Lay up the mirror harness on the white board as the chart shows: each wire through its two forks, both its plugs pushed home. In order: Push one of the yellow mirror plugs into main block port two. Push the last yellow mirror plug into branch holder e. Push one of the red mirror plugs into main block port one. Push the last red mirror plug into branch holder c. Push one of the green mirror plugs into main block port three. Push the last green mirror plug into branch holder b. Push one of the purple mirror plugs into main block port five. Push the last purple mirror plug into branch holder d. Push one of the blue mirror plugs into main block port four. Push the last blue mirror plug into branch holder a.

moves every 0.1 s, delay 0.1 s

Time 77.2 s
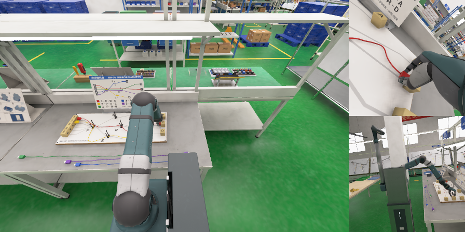C546 R467712431501600501501499600006t520534623i516564625m507545563e470588350 E408546

hold
R503501499499500500500t499518494i502480493
R498499501499499500500t499500500i500499500
R497499502t500498500i500502500
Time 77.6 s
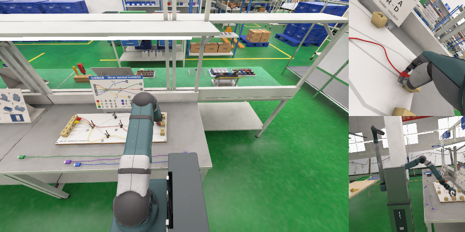C546 R466712432501600501500499600007t520533624i516564625m507545563e469588351 E408546

Rt500498499i501504500
hold
R499498500i500501500
R498489500i500498500
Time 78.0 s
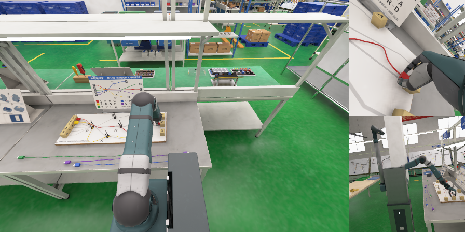C546 R465712432500600500500500600012t520529623i517568625m507545563e468588351 E408546

R499478500i500498500
R500464500500500500500
R501455497t498498501i499500500m500499504
R500455490t497497501m500498507
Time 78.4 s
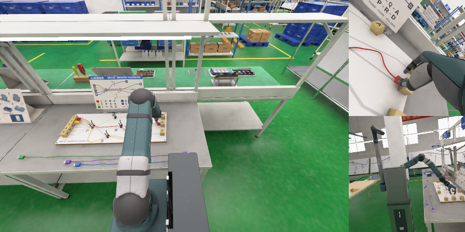C546 R464701432500600501500499600011t520530623i517566625m507545563e468582348 E408546

R499462479499500500500t497498501i499501500m499498507
R497476465m499500506
R496488454499499500500t498499500
R495496448m500500502
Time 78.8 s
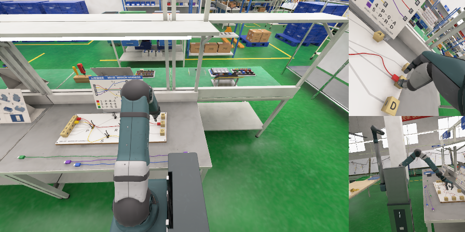C546 R464687421500600500499500600013t516527624i516567626m506543572e468567339 E408546

R495500445499499500500m500500502
R495503445
R496506446499499500500m500501501
R496511447
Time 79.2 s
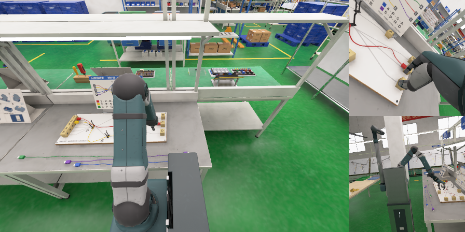C546 R462687399500600500498500600013t515527624i516567626m506543574e467557330 E408546

R497515448499499500500
R497518450
R498518453500499500500
R498516460
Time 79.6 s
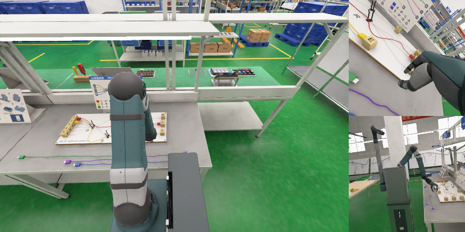C546 R461693377500600500497500600014t515527624i516567626m506544574e466555327 E408546

R499513467499499500500
R499508481
hold
hold
